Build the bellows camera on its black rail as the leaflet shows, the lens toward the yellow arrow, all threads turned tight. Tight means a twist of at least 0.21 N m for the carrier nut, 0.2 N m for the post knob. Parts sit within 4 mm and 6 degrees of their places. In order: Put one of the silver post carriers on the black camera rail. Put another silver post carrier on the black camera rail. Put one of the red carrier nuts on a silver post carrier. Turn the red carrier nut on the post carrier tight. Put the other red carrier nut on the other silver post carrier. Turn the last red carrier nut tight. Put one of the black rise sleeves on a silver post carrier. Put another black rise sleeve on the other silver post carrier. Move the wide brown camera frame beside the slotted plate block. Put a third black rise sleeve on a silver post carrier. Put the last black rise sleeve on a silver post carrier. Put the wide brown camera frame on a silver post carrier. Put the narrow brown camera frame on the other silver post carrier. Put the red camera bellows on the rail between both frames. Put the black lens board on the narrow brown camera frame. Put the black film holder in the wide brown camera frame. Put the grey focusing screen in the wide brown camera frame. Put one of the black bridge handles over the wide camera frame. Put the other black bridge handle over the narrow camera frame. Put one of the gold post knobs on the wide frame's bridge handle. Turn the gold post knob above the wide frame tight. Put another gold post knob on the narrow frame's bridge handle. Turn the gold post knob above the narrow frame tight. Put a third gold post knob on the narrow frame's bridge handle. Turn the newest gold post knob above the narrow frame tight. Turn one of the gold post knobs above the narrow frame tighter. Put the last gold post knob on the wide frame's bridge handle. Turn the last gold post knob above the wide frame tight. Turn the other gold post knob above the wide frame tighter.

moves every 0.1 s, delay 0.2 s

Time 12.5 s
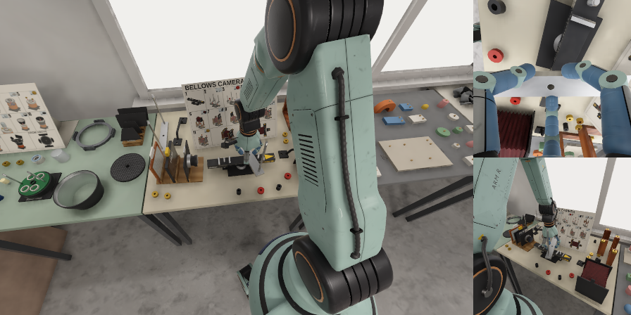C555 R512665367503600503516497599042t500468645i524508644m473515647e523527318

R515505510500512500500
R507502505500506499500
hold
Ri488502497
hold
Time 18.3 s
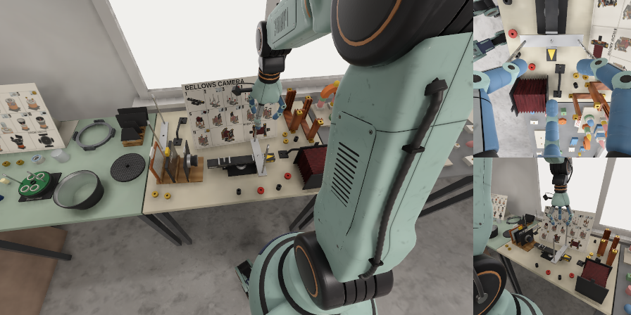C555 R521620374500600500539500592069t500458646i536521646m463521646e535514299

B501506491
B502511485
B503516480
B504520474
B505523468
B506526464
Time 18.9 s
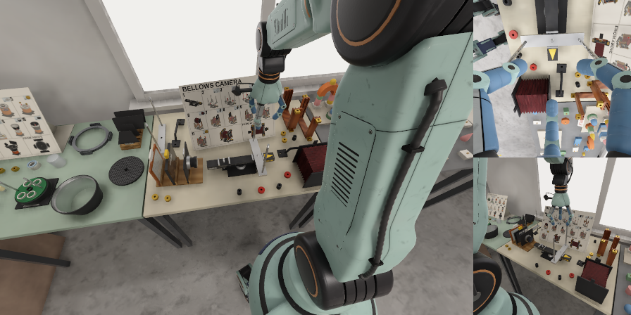C555 R521620374500600500539500592069t500458646i536521646m463521646e533514299

B507529460
B507532456
B507534453
B508536451
B508536450
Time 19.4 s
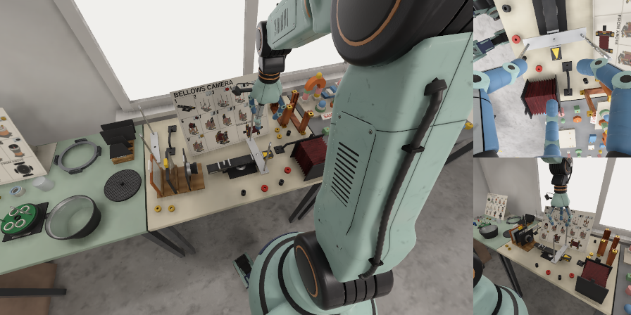C555 R521620374500600500539500592069t500458646i536521646m463521646e533514298

B509537449
B509537449
B508536450
B508535451
B508534454
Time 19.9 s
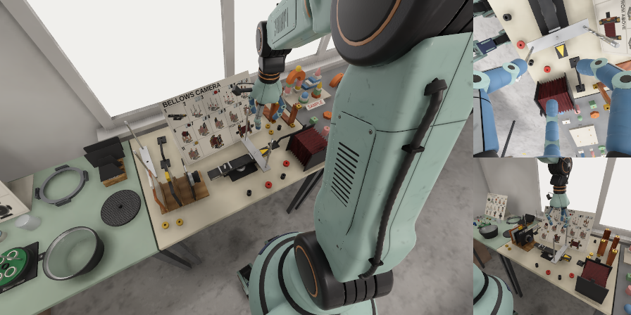C555 R521620374500600500539500592069t500458646i536521646m463521646e535514299

B507532457
B506529460
B505525465
B505522469
B504518474
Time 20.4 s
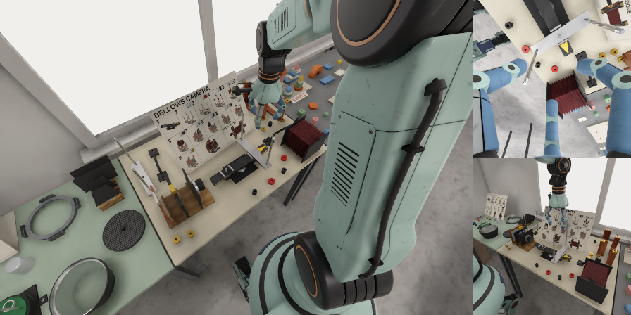C555 R522620374500600500539500592069t500458646i536521646m463521646e535513299

B503515480
B502511486
B501506492
hold
hold
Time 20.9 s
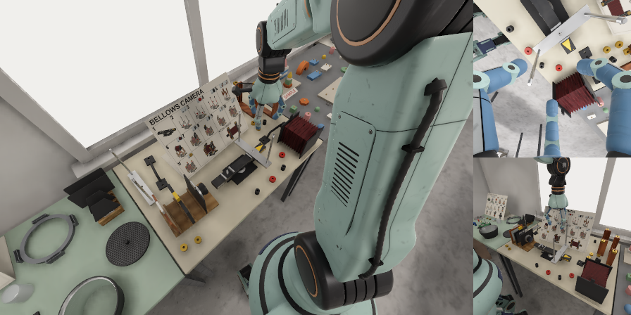C555 R522620374500600500539500592069t500458646i536521646m463521646e535513299

hold
hold
hold
R489502497500495500500t500495500i505503500m496502500
R476504494500490500500
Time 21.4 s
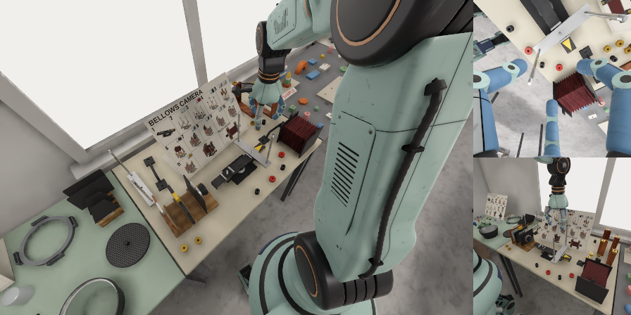C555 R521620374500600500539500592069t500458646i536521646m463521646e535514299

R461506491500485500500m497502500
R451508488500481500500
R445509487500478500500
R442509486500477501500
R441509485500477501500
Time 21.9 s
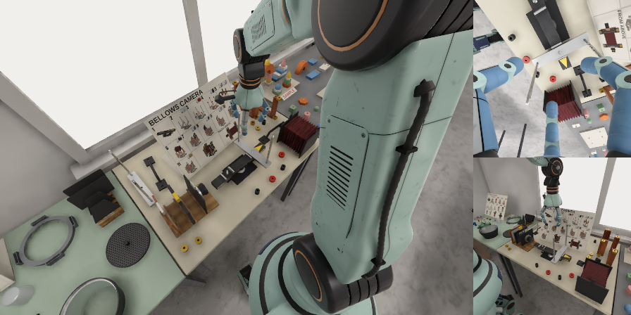C555 R506623370501600500518500598078t500453646i541524646m459523646e530514299

R441510485500476501500
R440510486500476501500
R441509486500476501500
R441509486500476501500
R441509486499477501500
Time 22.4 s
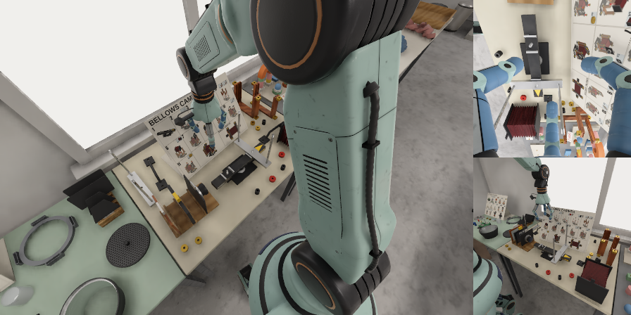C555 R470628361501600500469500595079t500453646i541524646m459524646e514520302

R440509486499477501500
R441510486500476501500
R441510486500476501500
R441509486500477501500
R441509486500477501500
